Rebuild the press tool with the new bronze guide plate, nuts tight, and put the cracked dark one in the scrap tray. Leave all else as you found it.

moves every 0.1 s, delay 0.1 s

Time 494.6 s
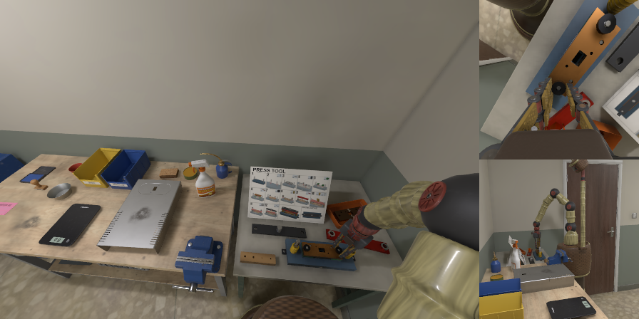C543 R613708324501600500455500589027e575553276

R499501498501556500500
R499501498500556500500
R499500498500556500500
R499500498500556500500
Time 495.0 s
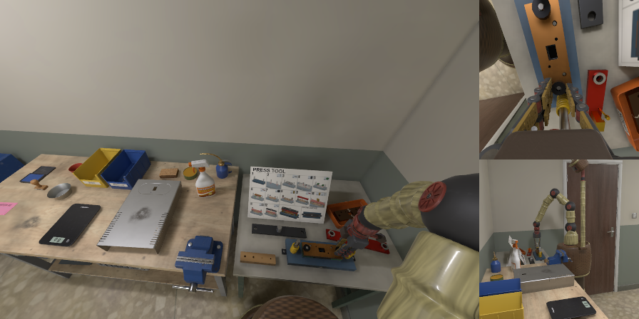C543 R613708324501600500535500594027e575553276

R498500499500556500500
R498500499501555500500
R498500499501555500500
R498500499501556500500
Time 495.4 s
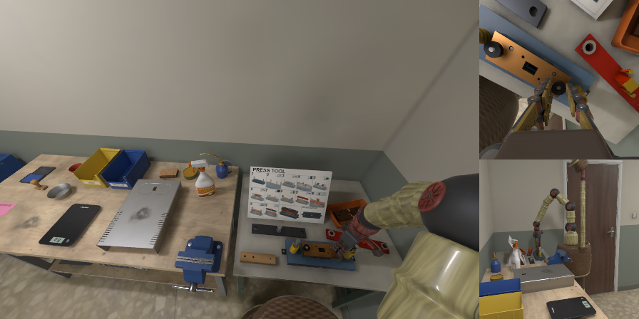C543 R613708324501600500592499539027e575553276

R498500499501556500500
R499500499501556500500
R499500500500556500500
R499500500500556500500
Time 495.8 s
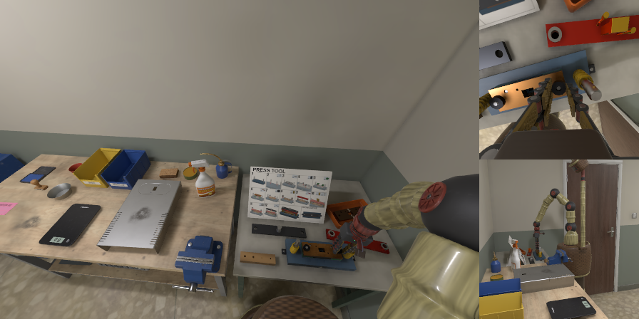C543 R613708323500600500591500459027e575553276

R499500500501556500500
R499500500501556499500
R499500500501555499500
R499500500501555500500
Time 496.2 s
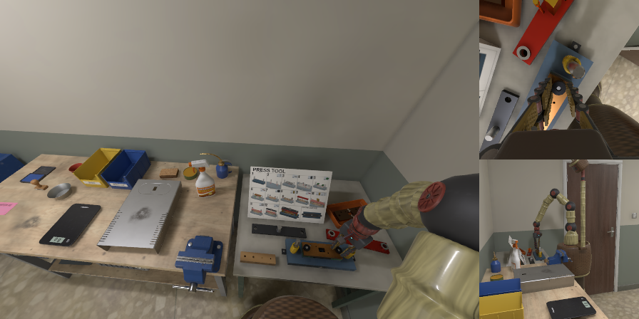C543 R613708323501600500532500405027e575554276

R499500500501556500500
R500500500501556500500
R500500500501556500500
R500499500501556499500
